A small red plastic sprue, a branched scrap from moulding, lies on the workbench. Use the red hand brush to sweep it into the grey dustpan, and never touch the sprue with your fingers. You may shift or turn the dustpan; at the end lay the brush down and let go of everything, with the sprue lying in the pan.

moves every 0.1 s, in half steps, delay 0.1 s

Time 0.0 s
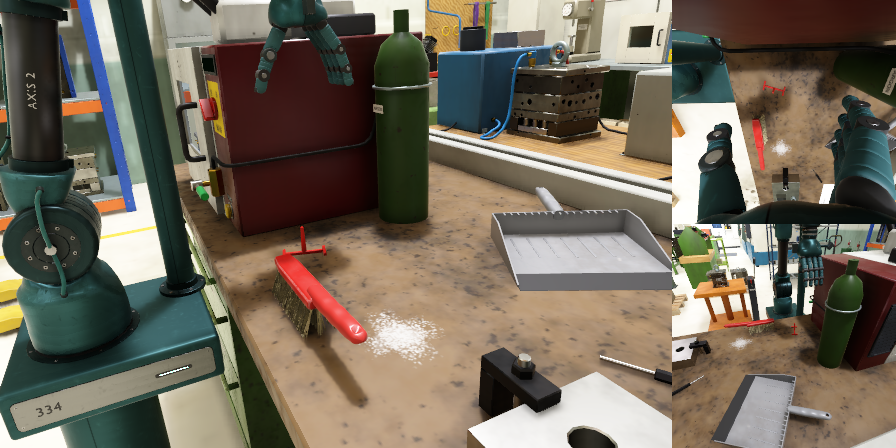C521 R483516471500600500591500541126t500424645i535574647m512574647r488574647l465574647

hold
R511504491500502500500t500503500i500496500m500496500r500496500l500496500
R530512480500504500500t500507500i500493500m500493500r500493500l500493500
R553520465500508500500t500510500i500490500m500490500r500490500l500490500
R574528450500510500500t500510499i500490499m500490499r500490499l500490499
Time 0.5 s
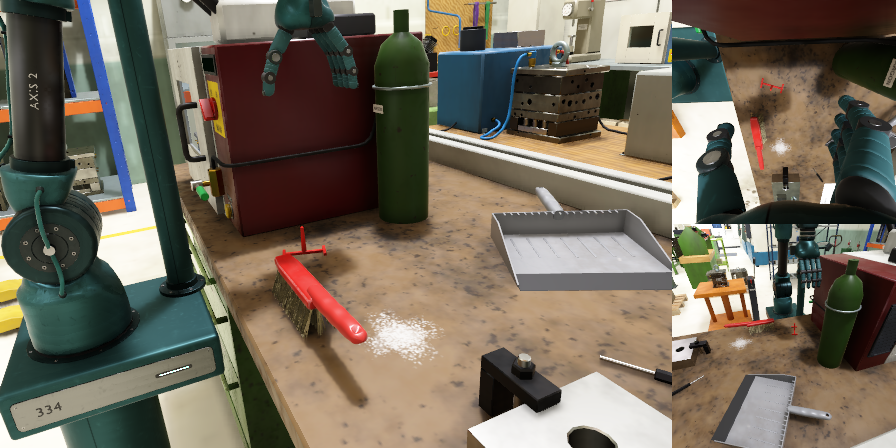C521 R488518468500600500592500539121t500429645i535568647m512568647r488568647l465568647

R587536442500512500500t500509499i500490499m500490499r500490499l500490499
R590538445500514500500t500508500i500490500m500490500r500490500l500490500
R594544450498514499500t500507499i500490500m500490500r500490500l500490500
R596550457498516499500t500507499i500489500m500489500r500489500l500489500
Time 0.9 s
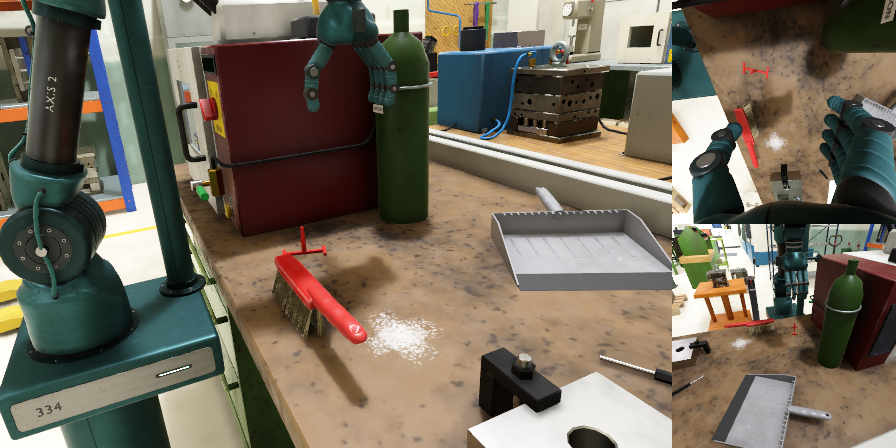C521 R506525456499600500595501530099t500439645i535555647m512555647r488555647l465555647

R595554465498516499500t500507499i500488500m500488500r500488500l500488500
R593558474500516497500t500508500i500488500m500488500r500488500l500488500
R592564486501518498500t500509500i500488500m500488500r500488500l500488500
R592568493500518500500t500510500i500488500m500488500r500488500l500488500
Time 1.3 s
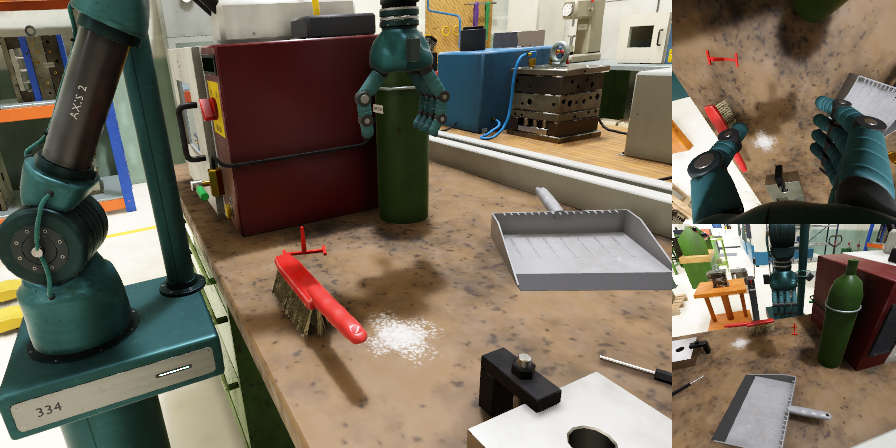C521 R526537449500600500598500519078t500445645i535542647m512542647r488542647l465542647

R590572502498518499500t500511500i500494500m500494500r500494500l500494500
R588574508500518497500t500512500i500495500m500495500r500495500l500495500
R587574509500520497500t500511500i500496500m500496500r500496500l500496500
R587574509501520498500t500511500
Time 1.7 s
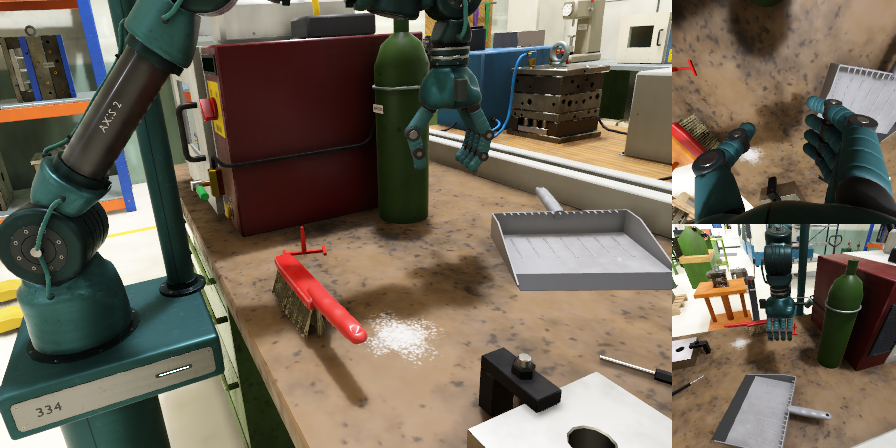C521 R545552450499600500600501505059t500456645i535533647m512533647r488533647l465533647

R585572513501518498500t500507500i500499500m500499500r500499500l500499500
R582570510500516500500t500506499i500497500m500497500r500497500l500497500
R567558510498514499500t500501500i500499500m500499500r500499500l500499500
R550544507500510497500t500503500
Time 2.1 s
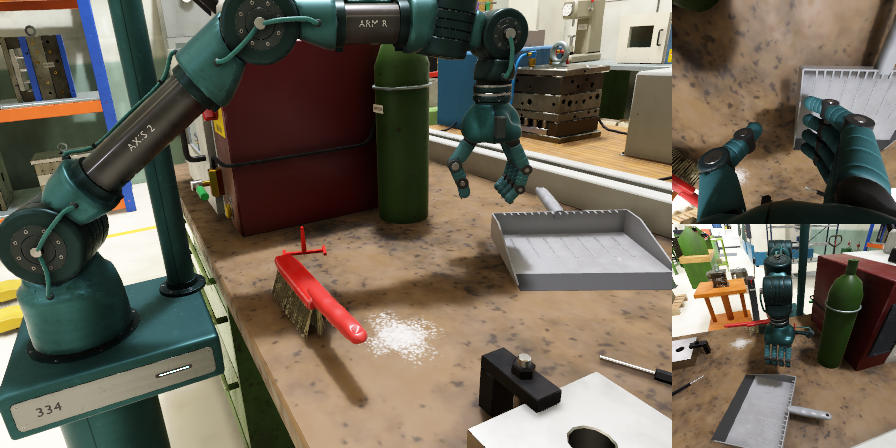C521 R563567452499600500600501492048t500464644i535530647m512530647r488530647l465530647

R528522503500506497500t500505500i500498500m500498500r500498500l500498500
R512510501t500513497i500495499m500495499r500495499l500495499
Rt500503500i500501500m500501500r500501500l500501500
Ri500502500m500502500r500502500l500502500
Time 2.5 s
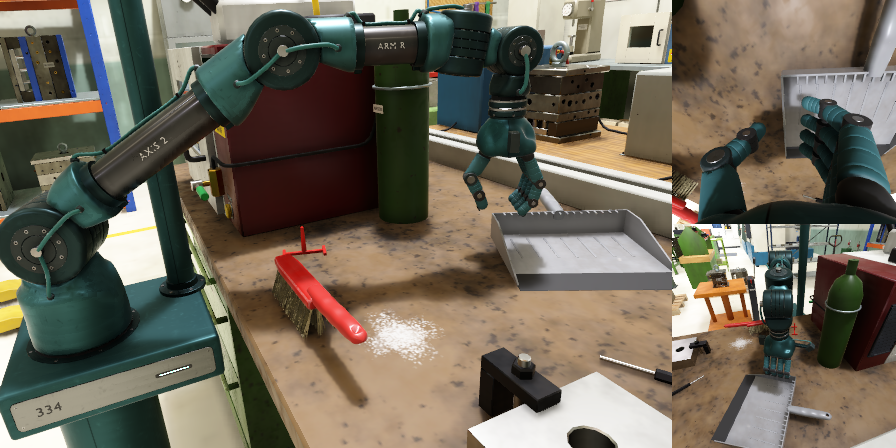C521 R568572452500600500599500488039t500470644i535527646m512527646r488527646l465527646

hold
R500506497t500501500i500498500m500498500r500498500l500498500
R500526493500498500500t500505500i500494500m500494500r500494500l500494500
R500548490500496500500t500509500i500490500m500490500r500490500l500490500
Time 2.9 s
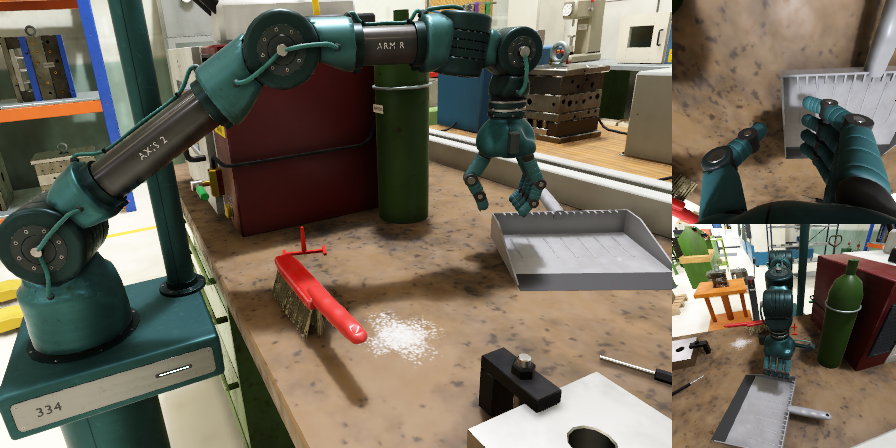C521 R568573452500600500599500488041t500469644i535528646m512528646r488528646l465528646

R500564493t500501500i500501500m500501500r500501500l500501500
R501568496500498500500t500508499i500498500m500498500r500498500l500498500
R500556497t500501500i500498500m500498500r500498500l500498500
R500536497t500504500i500495500m500495500r500495500l500495500
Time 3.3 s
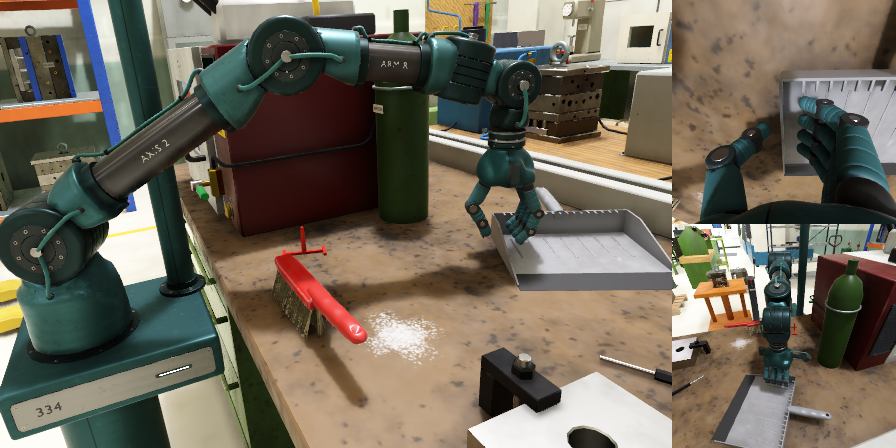C521 R568586451500600500600500491031t500475644i535524646m512524646r488524646l465524646

R500516500t500504500i500495500m500495500r500495500l500495500
Rt500505499i500499500m500499500r500499500l500499500
Rt500513496i500495499m500495499r500495499l500495499
Rt500501500i500497500m500497500r500497500l500497500
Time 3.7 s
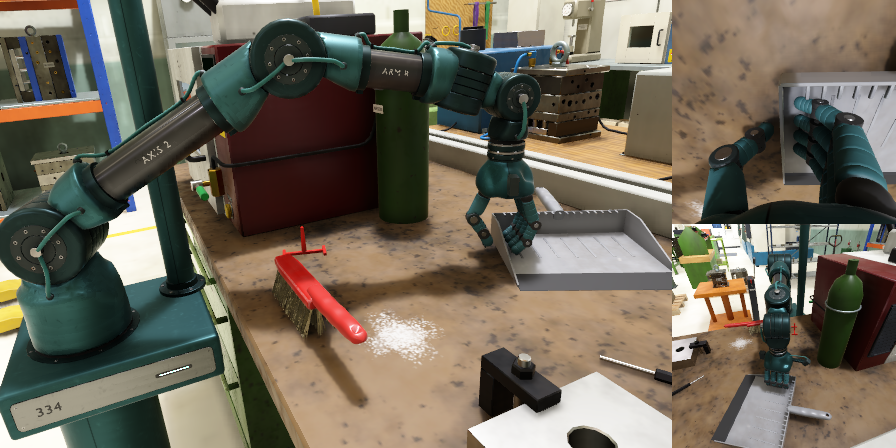C521 R568589451500600500600500491023t500479644i535520646m512520646r488520646l465520646

Rt500502501i500496500m500496500r500496500l500496500
Rt500501502i500496501m500496501r500496501l500496501
Ri500496500m500496500r500496500l500496500
Rt500503501i500495500m500495500r500495500l500495500
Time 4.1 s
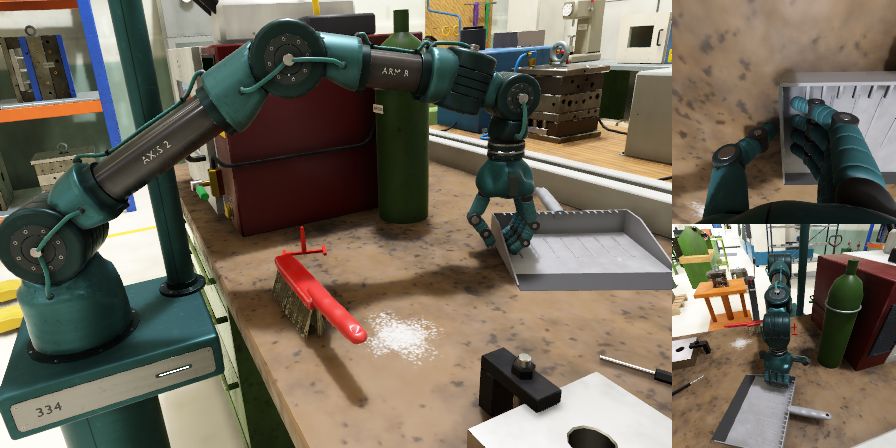C521 R568589451500600500600500491015t500482644i535515647m512515647r488515647l465515647

Rt500504500i500495500m500495500r500495500l500495500
Rt500505500i500495500m500495500r500495500l500495500
Rt500505500i500495500m500495500r500495500l500495500
Rt500505500i500495500m500495500r500495500l500495500
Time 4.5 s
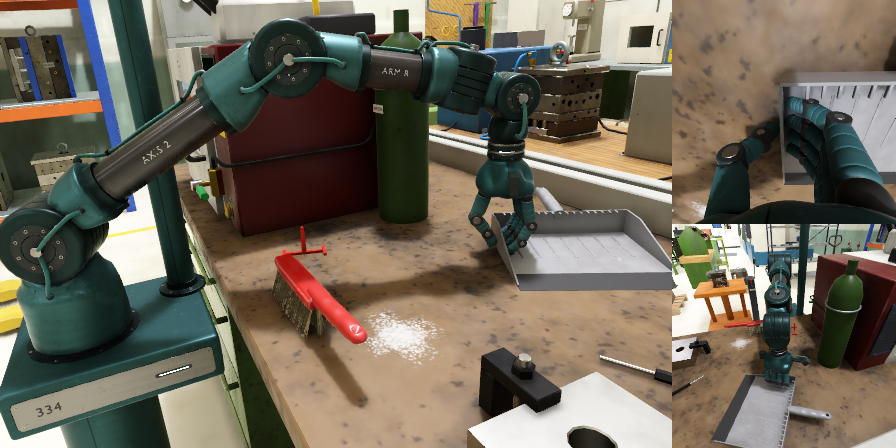C521 R568589451500600500600500491005t500486644i535510647m512510647r488510647l465510647

Rt500505500i500495500m500495500r500495500l500495500
Rt500503498i500499499m500499499r500499499l500499499
Rt500511495i500496498m500497498r500497498l500497498
Rt500519490i500493496m500494496r500494496l500494496
Rt500521488i500492496m500492496r500492496l500492496
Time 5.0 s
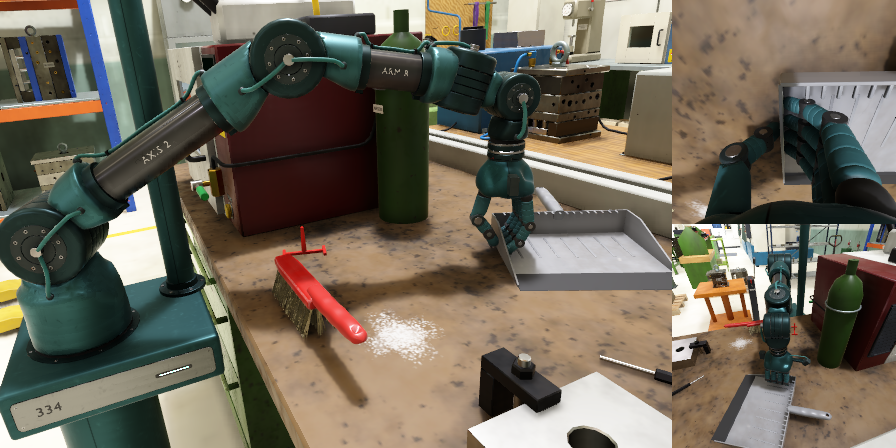C521 R568589451500600500600500491000t500489644i535507647m512507646r488507646l465506646

Ri500491496m500491496r500491496
Rt500520489r500492497l500492497
R498500499500504500500
R494500498500512500500
R488500499502520501500
R486498499502528501500
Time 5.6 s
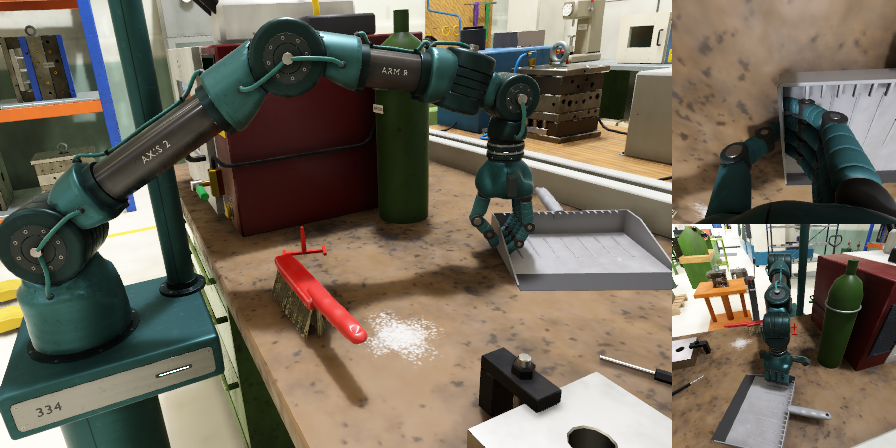C521 R567589451500600500599500487000t500490643i535505646m512506646r488506646l465507646

R484500498500534500500
R483498500500536500500i500493497m500492497r500491496l500490496
R483498500500536500500
R483500500500536500500
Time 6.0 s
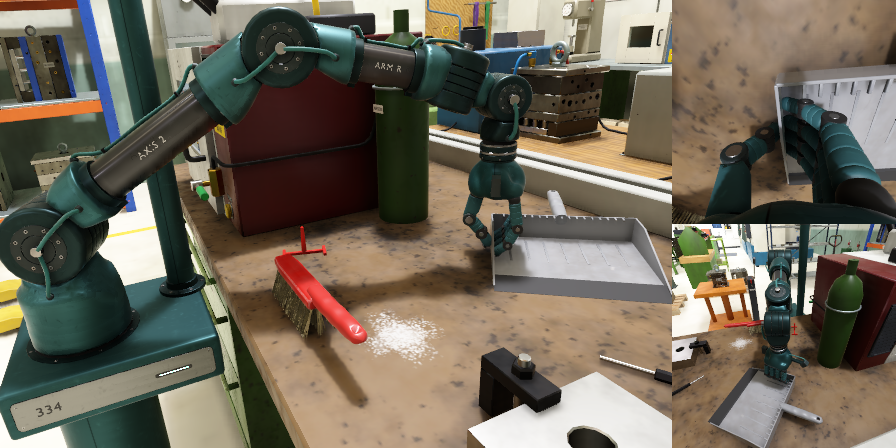C521 R564589450500600500594500465000t500490643i535505646m512506646r488506646l465507647

R483500500502536501500
R483498500502536501500
R484500498501536498500
R484500498501536498500
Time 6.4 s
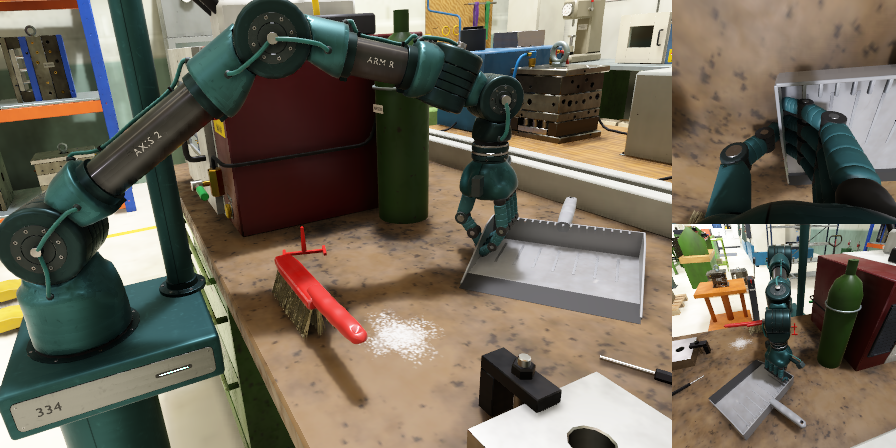C521 R560589450500600500582500442000t500490643i535504646m512505646r488506646l465507647

R486498495502536501500i500495498m500493497l500488495
R489500495502536501500
R492500494500536500500
R492500494500536500500
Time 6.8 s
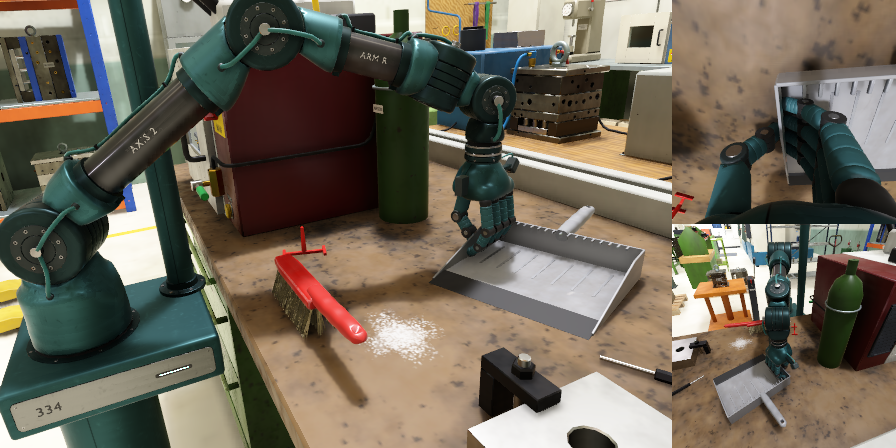C521 R558589450500600500564500423000t500490643i535504646m512505646r488506646l465507647

R493500492500536500500
R495498489500536500500
R498498489500536500500
R500500490500536500500
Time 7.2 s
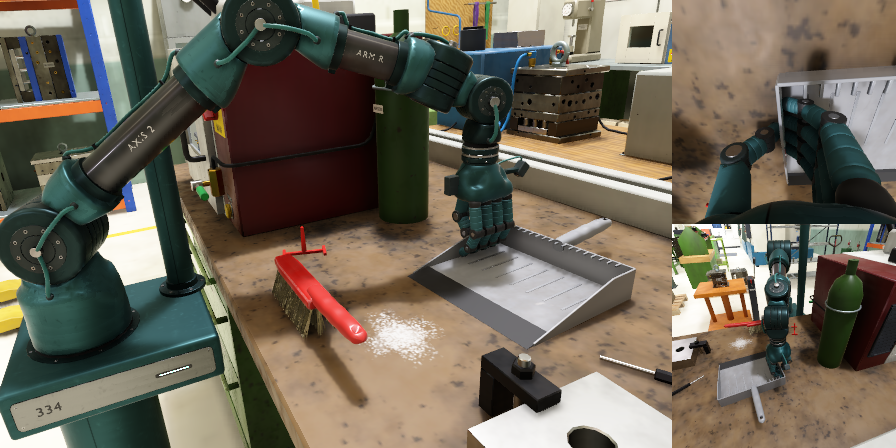C521 R556589448500600500542500409000t500490643i535505646m512505646r488506646l465507647

R501500488500536500500
R504500488501536498500
R505500486503534500500
R506500485502534501500
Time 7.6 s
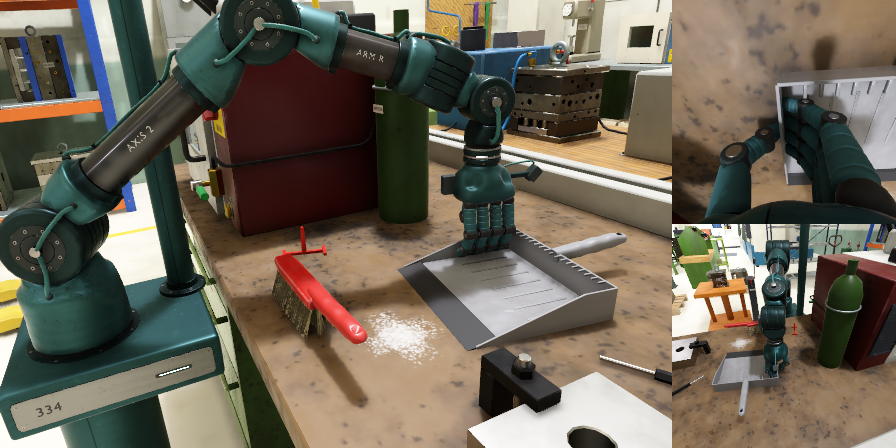C521 R557589446500600500517499401000t500490643i535505646m512505646r488506646l465507647

R507500483500536500500
R506498485500536500500
R507500483500536500500
R509500484500536500500
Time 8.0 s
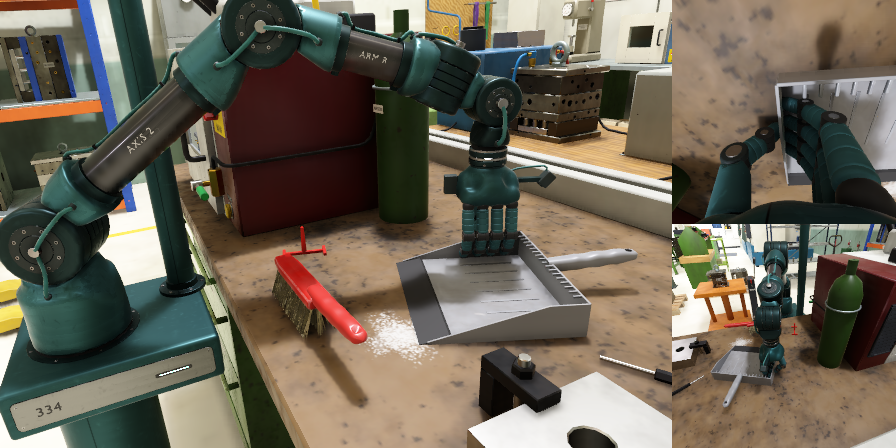C521 R558589442500600500492500400000t500490643i535505646m512505646r488506646l465507647

R508500486500536500500
R505500486500534500500
R504500488500528500500
R504498491501520498500
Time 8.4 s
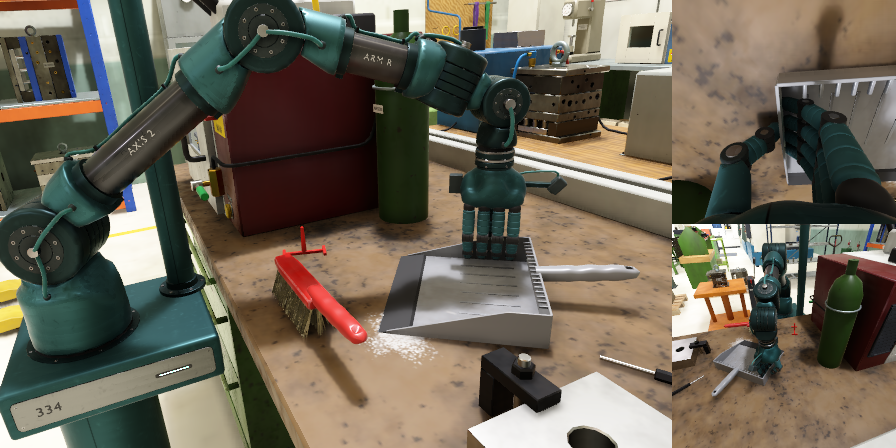C521 R559589439500600500467500406000t500490643i535505646m512505646r488506646l465507647

R504498495501512498500
R501500498500506500500
R500500500
hold
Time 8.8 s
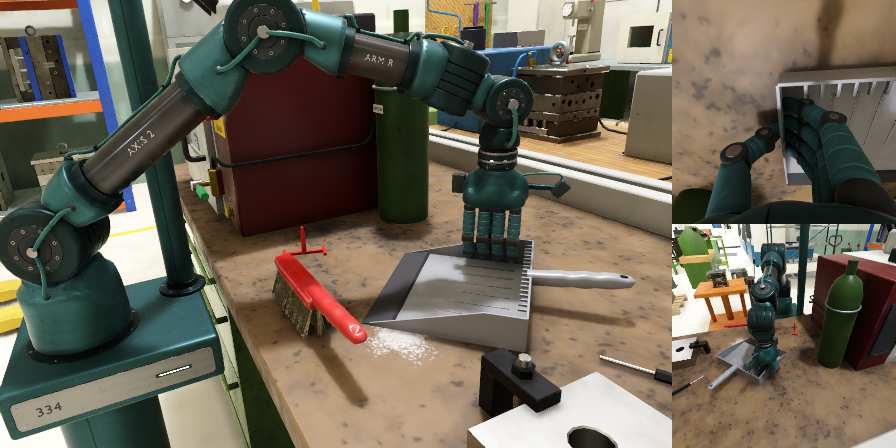C521 R560589438500600500458500409000t500490643i535505646m512506646r488506646l465507647

hold
Rt500514493i500496498m500495497r500493497l500492496
Rt500504498i500499499m500498499r500498499l500498499
Rt500499500i500501500m500501500r500501500l500501500
hold
Ri500501500m500501500r500501500l500501500
Rt500499500i500501500m500501500r500501500l500501500
Rt500497500i500503500m500503500r500503500l500503500
Rt500492500i500509500m500509500r500508500l500508500
Rt500489500i500511500m500511500r500510500l500510500
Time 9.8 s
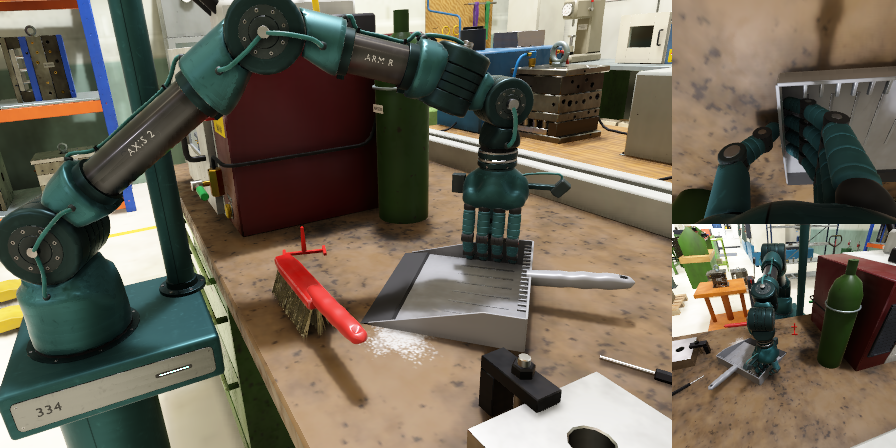C521 R560589438500600500458500409004t500487644i535508646m512509646r488509646l465510647

Rt500492500
Rt500496500
Ri500503500
R500496500
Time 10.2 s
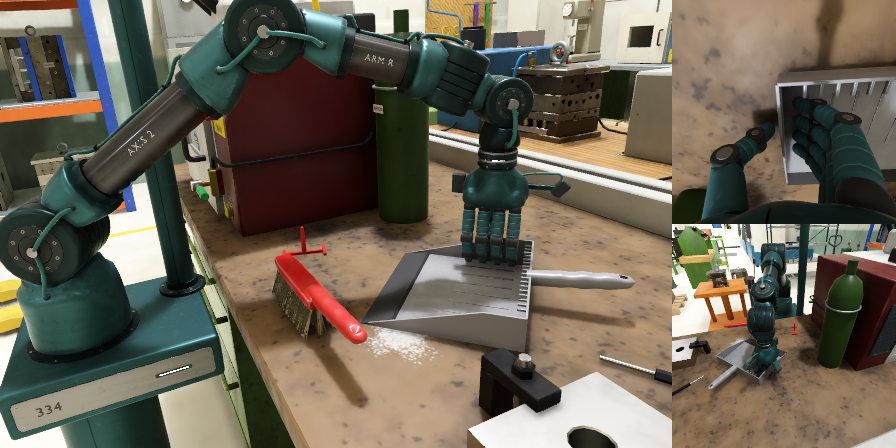C521 R560589438500600500458500409021t500479644i535518646m512518646r488518646l465519647

R500476500
R498452499500498500500t500498500i500503500m500503500r500503500l500502499
R490434490500488500500t500494500i500506500m500506500r500506500l500505499
R481432481500478500500t500491500i500509500m500509500r500509500l500509500
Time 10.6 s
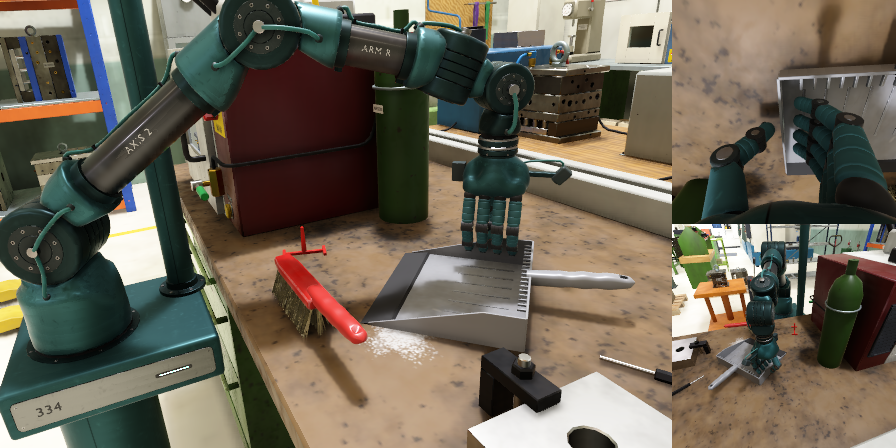C521 R560582438500600500459500409023t500478644i535520646m512520646r488520647l465520646

R472452474500470500500t500488500i500511500m500511500r500511500l500511500
R465476470500464500500t500488500i500510500m500510500r500510500l500511500
R463488466500462500500r500507500l500507500
R463490466500462500500
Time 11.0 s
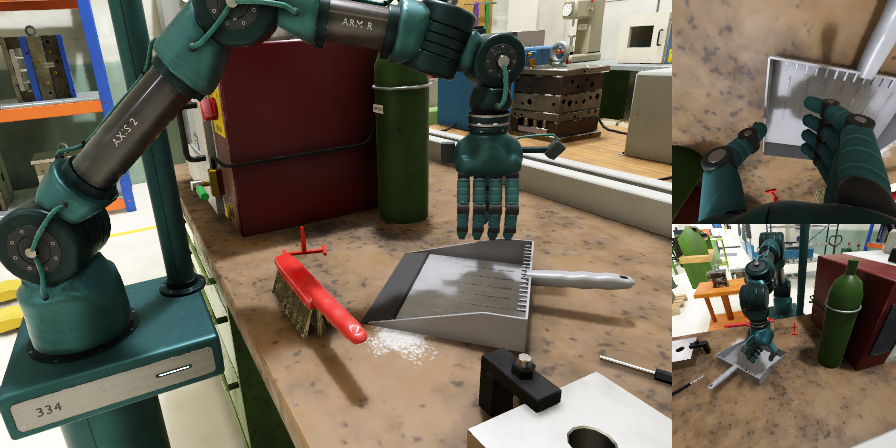C521 R553573432500600500481500402045t500468644i535532646m512532646r488531647l465532646

R464490468500460500500t500497500
R464490468499460502500
R463490466499462502500
R463490466500462500500
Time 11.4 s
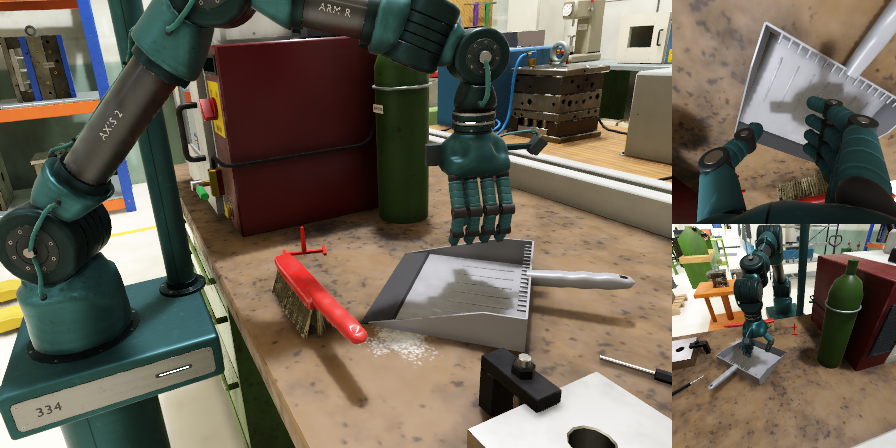C521 R546571425500600500510500400051t500464644i535534646m512534646r488533647l465533646

R463490466500462500500
R463490466500462500500
R464492468500460500500
R462490467499460502500
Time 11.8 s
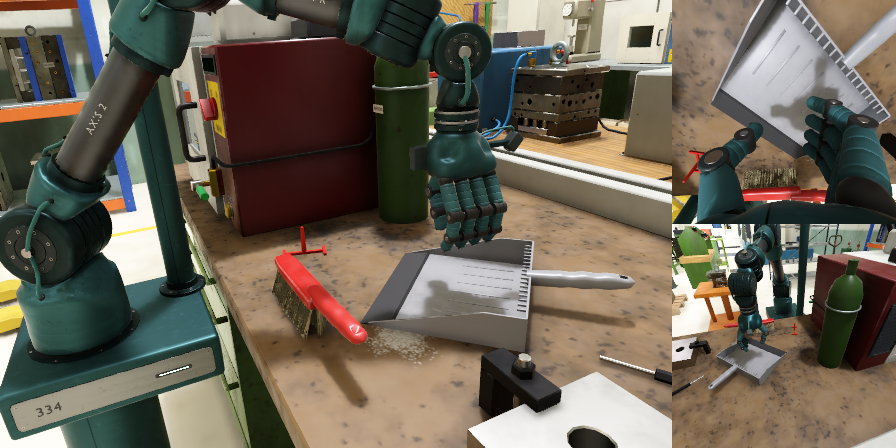C521 R538569418501600500537500407051t500464644i535534646m512534646r488533647l465533646

R463490466499462502500
R465490467500462500500
R463490466500462500500
R462490467500460500500
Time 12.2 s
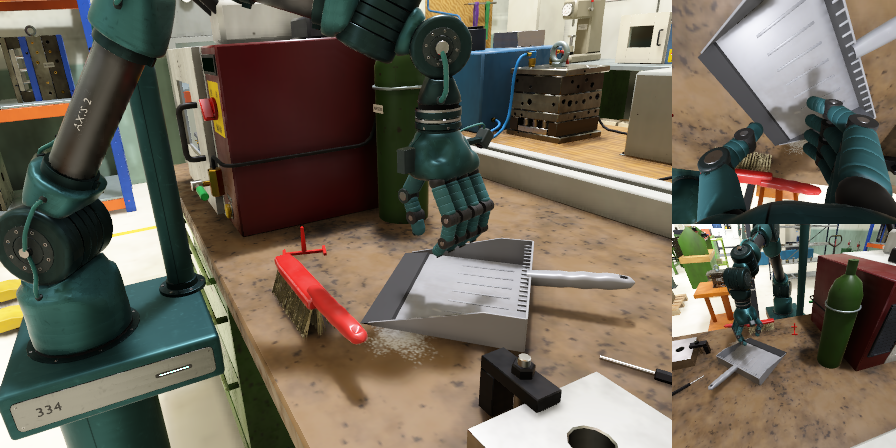C521 R530567411501600500562500422051t500464644i535534646m512534646r488533647l465533646

R462490467500460500500
R463490466499462502500
R463490466499462502500
R463492466500462500500
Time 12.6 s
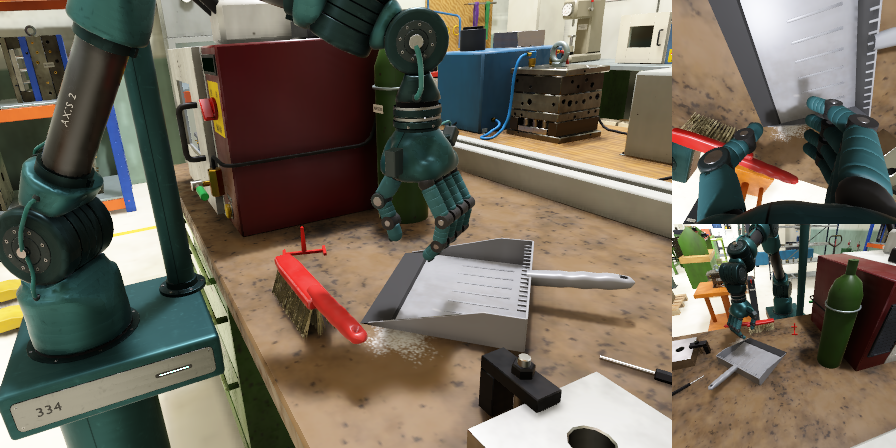C521 R522565403500600500582500443051t500464644i535534646m512534646r488533647l465533646

R465490467500462500500
R463490466499460502500
R462490467499460502500
R462490467500462500500
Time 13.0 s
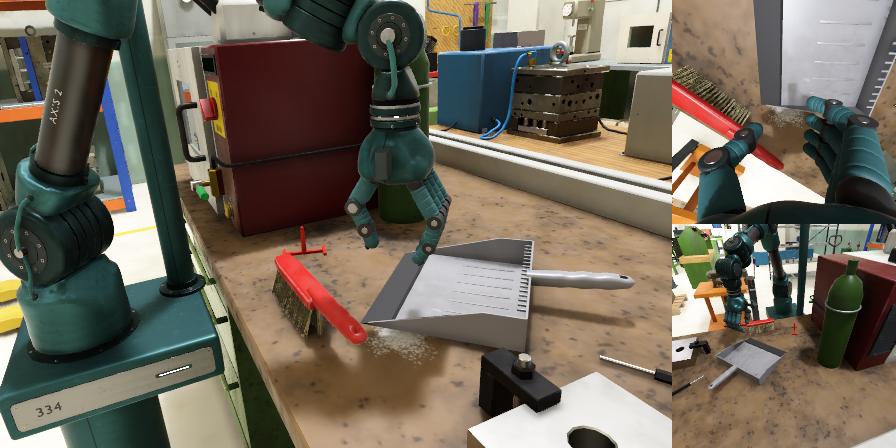C521 R514563396500600500595500469051t500464644i535534646m512534646r488533647l465533646

R464490468500462500500
R465490467500462500500
R463490466499460502500
R463490466499460502500
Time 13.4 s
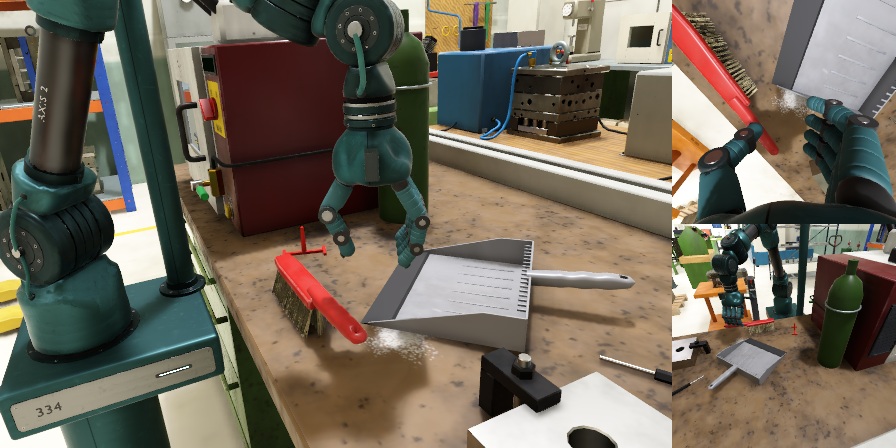C521 R507561389501600500600499497051t500464644i535534646m512534646r488533647l465533646

R465490467500462500500
R464490468500462500500
R464490468499462502500
R467492471499466502500
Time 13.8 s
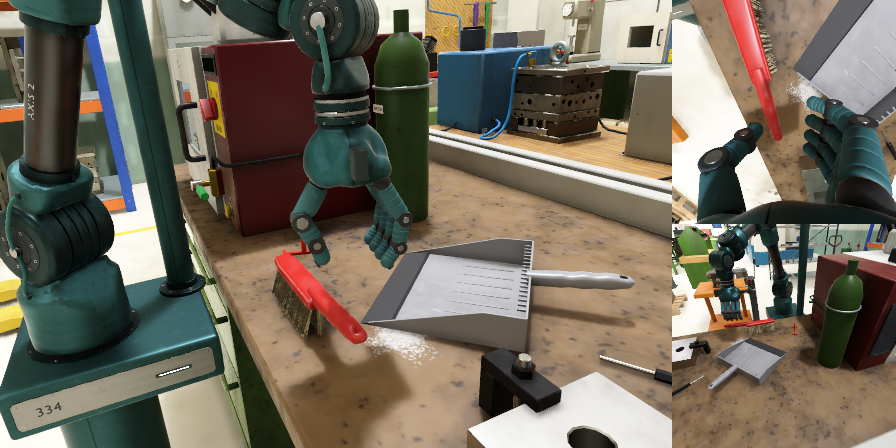C521 R499559382501600500597499525051t500464644i535534646m512534646r488533647l465533646

R475494477500476500500
R483496485500484500500
R493498492
R498500499499496502500
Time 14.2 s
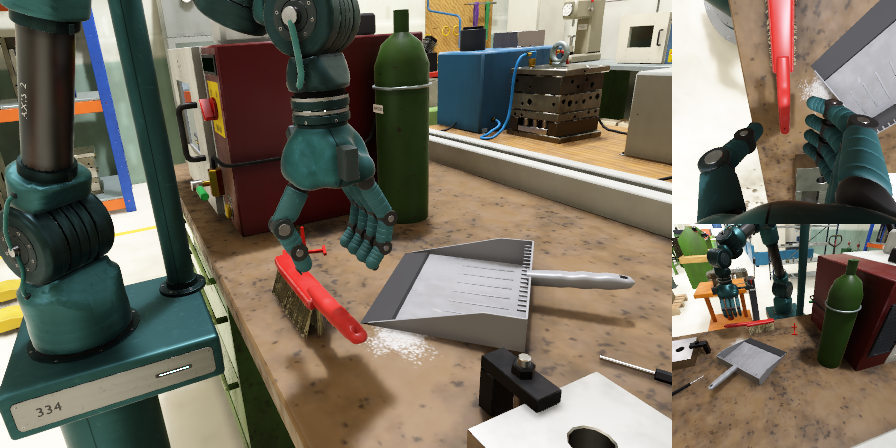C521 R494558378501600500591500541051t500464644i535534646m512534646r488533647l465533646

hold
R502500501500500500500
hold
R500500500t500501500
R500510500t500504500i500497500m500496500r500496500l500497500
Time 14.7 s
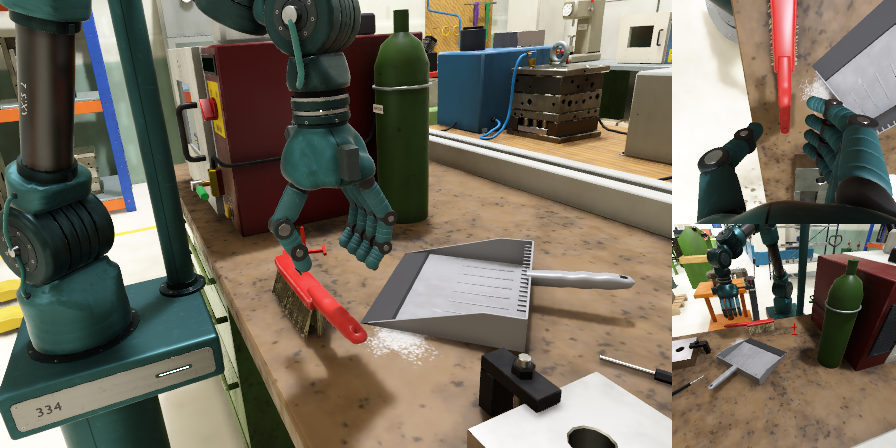C521 R494558378500600500591500542051t500464644i535534646m512534646r488533647l465533646

R500528500t500505500i500495500m500495500r500495500l500495500
R500548500t500505500r500495500
R500562500t500505500i500496500m500495500r500495500l500495500
R502564501t500505500i500496500m500495500r500495500l500495500
